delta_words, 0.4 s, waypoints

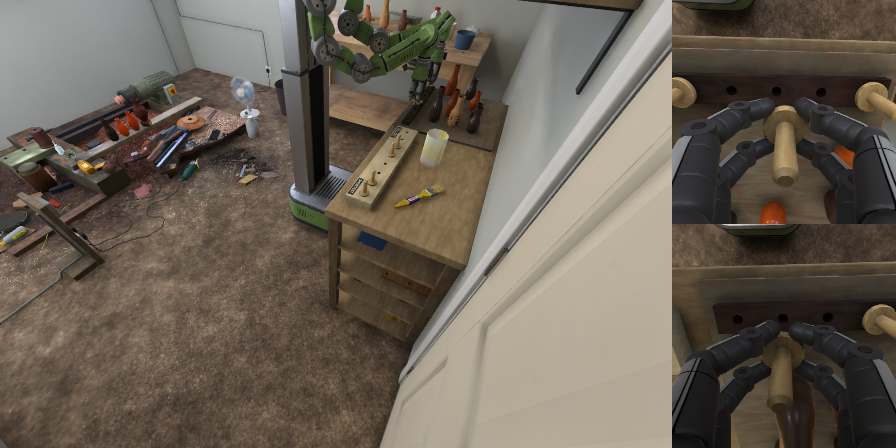R 394 604 1355, 1 100 0, 47 -1 88, 6, tips 21 -10 145, 18 12 145, -18 15 146, -18 -18 146. L 514 601 1572, 0 100 1, 47 -1 88, 15, tips 19 15 146, 18 -15 145, -18 -13 145, -18 15 145. Base. Camera 1514, 1 75 66, 100 -1 0

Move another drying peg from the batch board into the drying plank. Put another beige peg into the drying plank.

R left 43 up 12 near 90 tipaway 0 close 6t498509496i500486494m500482492r500519492 L left 32 up 17 near 87 tipaway 0 close 15t499478489i501531483m501528485r501470484 B500500500
